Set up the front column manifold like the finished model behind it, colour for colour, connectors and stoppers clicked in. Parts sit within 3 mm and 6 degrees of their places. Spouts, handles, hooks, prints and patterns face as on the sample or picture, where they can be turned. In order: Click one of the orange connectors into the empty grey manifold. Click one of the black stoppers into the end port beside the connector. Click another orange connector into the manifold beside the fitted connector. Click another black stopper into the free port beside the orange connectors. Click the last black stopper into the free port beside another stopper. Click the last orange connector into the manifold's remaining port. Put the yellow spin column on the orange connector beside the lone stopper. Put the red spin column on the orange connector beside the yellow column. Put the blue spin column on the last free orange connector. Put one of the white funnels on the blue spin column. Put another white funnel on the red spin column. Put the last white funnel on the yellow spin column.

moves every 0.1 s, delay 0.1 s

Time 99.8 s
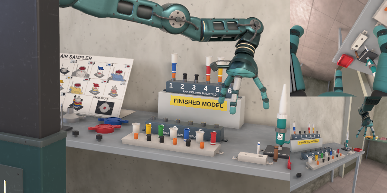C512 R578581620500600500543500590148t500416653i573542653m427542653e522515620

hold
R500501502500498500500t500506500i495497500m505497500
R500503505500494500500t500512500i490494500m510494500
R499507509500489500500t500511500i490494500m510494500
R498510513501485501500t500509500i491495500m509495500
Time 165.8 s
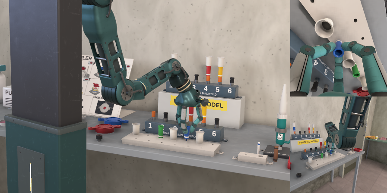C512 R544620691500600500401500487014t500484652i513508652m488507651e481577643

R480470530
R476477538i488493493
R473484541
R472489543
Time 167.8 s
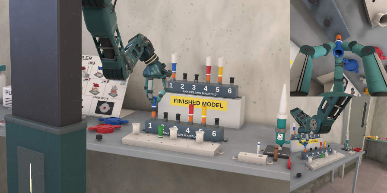C512 R513604740501600500401501486013t500484652i513508651m489507651e477562676

R499507500i485489491m514491492
R499508499i485489491m514491492
R499509498i485489490m514491491
R500511498t500514493i483488489m515490490
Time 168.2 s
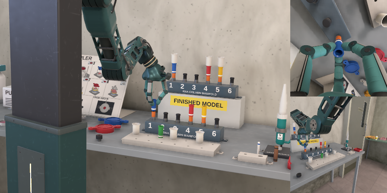C512 R513607740501600500401501486013t500484651i513508652m489507651e477562676

R500512499t500516492i481487487m517489489
R500510499t500518490i479485485m519488487
Ri478485485m520487486
R500509498i479485485m520487486
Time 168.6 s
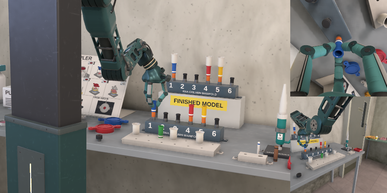C512 R513608740502600501401502486012t500484651i513507651m489506650e477563675

Ri479485485m520487486
R500509498i479485485m520487486
Ri479485486m520487487
R500508498t500514493i484488490m515490491
R500504499t500505498i494496497m505496497
R501501499t500499500i501500500m499500500
R501501499t500499500
R501501499t500498500i501501500m499501500
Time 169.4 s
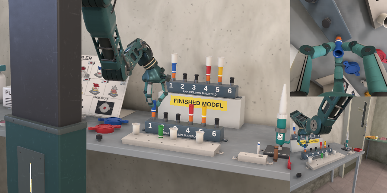C512 R513608740501600500401501486016t500483652i514508651m488507651e477563675

Rt500498500i501501500m499501500
Rt500494500i505503500m494504500
R500498500t500490500i509505500m488507500
R500495500i509505501m489507501
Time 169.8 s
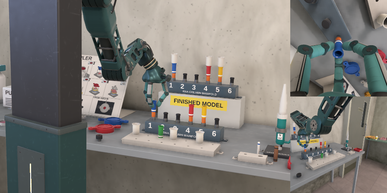C512 R513608740501600500401501486021t500479652i516509651m485508651e477563675

R500489500m493504501
R499484498t500498501
R495481491
R490483482
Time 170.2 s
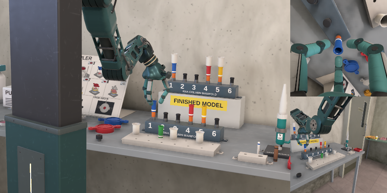C512 R513603739501600500401501486041t500471652i525514652m475514652e476563675

R484496471
R479511464
R477521461
R478526462
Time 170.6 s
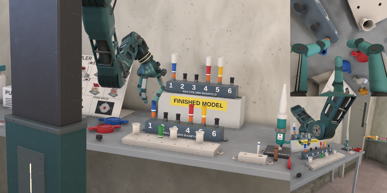C512 R506602729501600500401501486042t500470653i525514652m475514652e473569667

R481530465500500501500
R484532470
R489531480
R494528489
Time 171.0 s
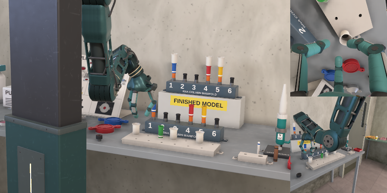C512 R497616712501600500401501486042t500470653i525514652m475514652e466578647

R497521496
R499513499
R500506500
hold
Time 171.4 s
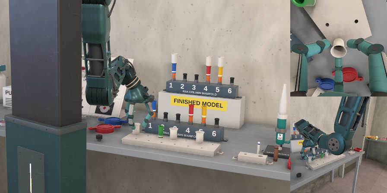C512 R496624711501600500401501486042t500470653i525514652m475514652e466579644

R500500500
hold
Rt500503500i498499501m501499501
Rt500509500i493496501m506496501
R500501501t500506500i496497500m505497500
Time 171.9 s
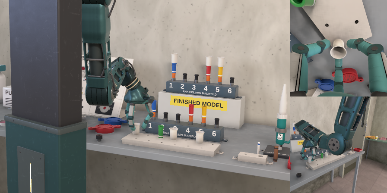C512 R496624711501600500401501486037t500474653i523513653m476514653e466579644

Rt500506498i493496497m507496497
R500500500t500502500i497498500m502499500
Rt500504500i496498500m503498500
R500498500m502499501
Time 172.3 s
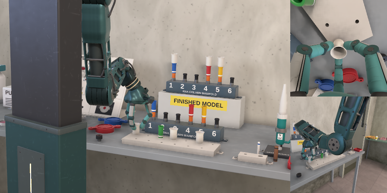C512 R496624711501600500401501486026t500479652i518510652m481511652e466579644

R500492500t500501499i498499499m502499499
R500482500t500505497i493496496m507496496
R502468503t500509496i488493494m511494494
R505458508t500510496i487492493m512493494
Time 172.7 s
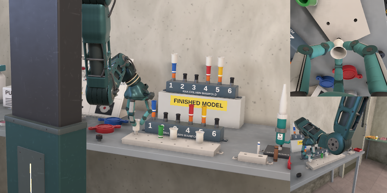C512 R496616711501600500401501486022t500481652i516509652m483510651e466578647

R509455516t500511496i486492493m513493494
R514458524t500511495i486492492m514492493
R518463531t500512494
R520469535i485491492m515491492
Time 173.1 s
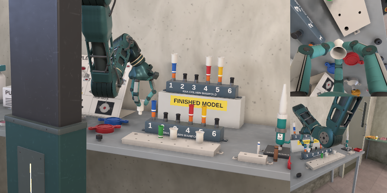C512 R500600719501600500401501486021t500481652i516509651m483510651e469574657

R522474537
R522479536t500512494
R518486532500500500500
R514494525t500513494i484490491m516490491
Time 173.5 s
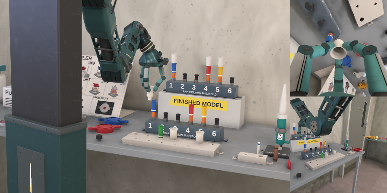C512 R510590734500600500401500486021t500481652i515509651m483510651e476564674

R509502515
R504506507
R501505502
hold
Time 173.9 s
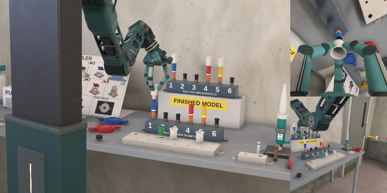C512 R513591740500600499401500486021t500481652i515509651m483510651e478559680

hold
hold
R500503499501500500500t500516492i481489488m519488488
R500505498502500500500t500518490i478487485m523486485
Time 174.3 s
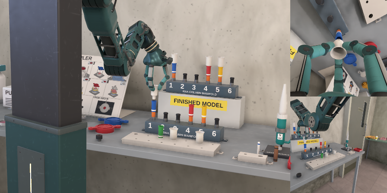C512 R513591740500600500401500486021t500482651i515509651m483510651e478559679

R500506498t500519490i477487485m523486485
R500506499m523486485
R499507500m523486485
R499508500
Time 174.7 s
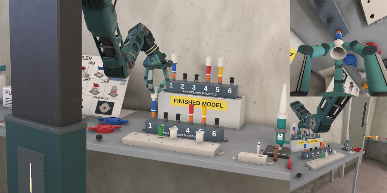C512 R513594740501600502401501486020t500482651i515509651m483510651e478560678

R499508499
R500510499
R500511499
R499511499
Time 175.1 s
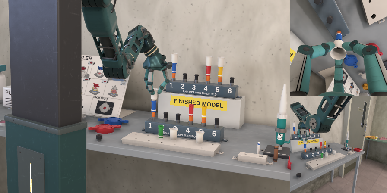C512 R513595740501600502401501486020t500482651i515509651m483510651e478561677

R499511499
R499510499
R499509499
R499510498
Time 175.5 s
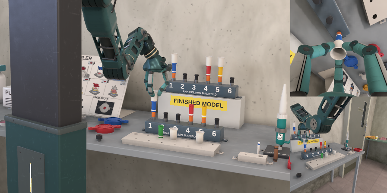C512 R513597740501600503401501486020t500482651i515509651m483510651e478561676

hold
R499510499
Ri478487487m523485486
Rm523485486
Rt500514493i483490491m517489490
R500508499t500505498i494496497m506496497
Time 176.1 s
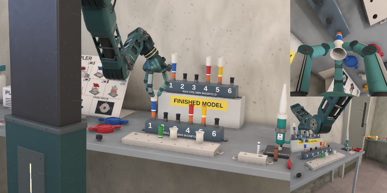C512 R513597739501600503401502486020t500482651i515509651m483510651e477562676

R500505500t500499500i501500500m500500501
R500503500t500499500m499500500
R500500501t500498500i501501500m499501500
Rt500498500i502501500m499501499
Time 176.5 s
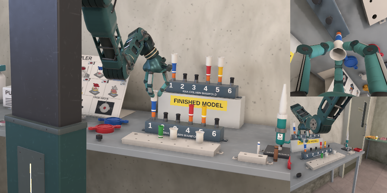C512 R513597740500600501401501486025t500479652i516510651m481511651e478561677

Rt500494500i506503500m495503500
Rt500489501i511506501m490506501
Rm492505501
R500498500i507504501m495503501
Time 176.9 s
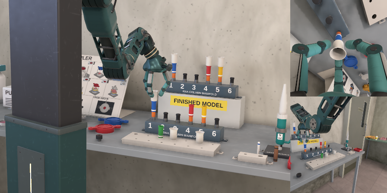C512 R513597740500600502401501486044t500469652i525515652m474515652e478561677

R500495500t500498500
R500488499t500499500
R501482496t500499500
R507481485
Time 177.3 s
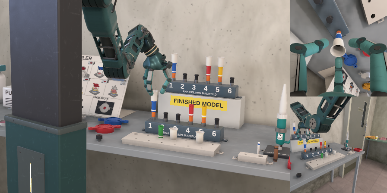C512 R513592739500600502401501486049t500467652i528516652m472516652e478560677

R513485472t500503500i498499500m502499500
R518498460t500503499i497498499m503498499
R521510453t500510497i489493496m512493496
R522519452499500500500t500501500i500500501m501500500
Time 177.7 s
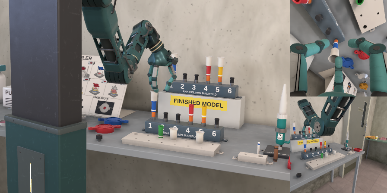C512 R519590726500600502401501486044t500470652i526515652m474515652e480564672

R521523454t500506499i493496498m507496498
R519528457499500500500t500497502i503502502m496503502
R517533460
R515539466
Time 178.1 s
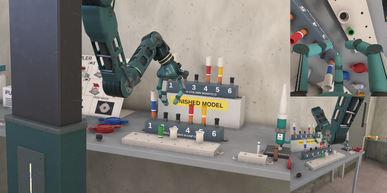C512 R527600706500600501401500486036t500473652i522513651m478513651e480573655

R512543473
R507542483499500500500
R503536492
R501525498
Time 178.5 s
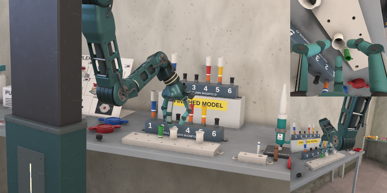C512 R531620696499600500401499486041t500471653i525514652m475514652e476578643

R500515500
R500507500
hold
hold
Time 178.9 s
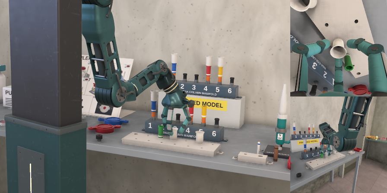C512 R532624696500600500401500486041t500471653i525514652m475514652e475578642

R500501500t500503500i498499500m502499500
R501502500t500509500i493496500m507496500
R501502500t500504500i498499500m502499500
Rt500505498i493496498m507496498
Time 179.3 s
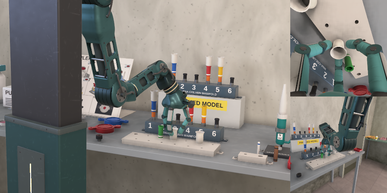C512 R532624696500600500401500486032t500477653i521512652m478512652e475578642

Rt500503500i498499500m502499500
R500498500t500504500i497498500m503498500
R500491500t500503501i498499501m502499501
R500482501t500501500i499499500m501499500
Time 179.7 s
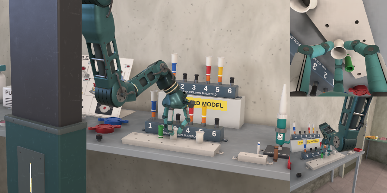C512 R532623696500600500401500486025t500480653i518510652m481511652e475578642

R502468504t500506497i492495496m508495496
R505457508t500512494i485492492m515491492
R510455516t500513493i484491491m516491491
R515458523t500513493m517490490
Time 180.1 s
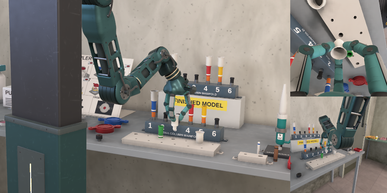C512 R534607699500600500401500486021t500482652i516509651m483510652e480575649

R519463530i485491491
R522469535
R523474537t500513494
R523478536
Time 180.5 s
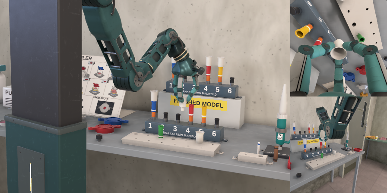C512 R543593713500600500401500486021t500482651i516509651m483510651e491565664

R520486531
R516494525
R509501515
R504505506
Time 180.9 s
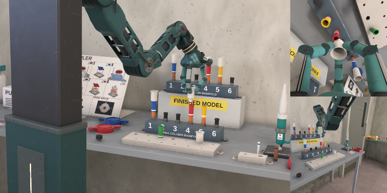C512 R551589724499600499401499486021t500482651i516509651m483510651e497557673

R501505501
hold
hold
hold
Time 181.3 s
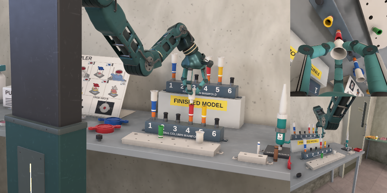C512 R551591724500600500401500486021t500482651i516509651m483510651e497557672

R500503500501501500500t500515492i482490489m519488488
R500506500502501500500t500518491i479488487m523486486
R500507500502500500500t500519490i478487486m523486485
R500507499m523486485
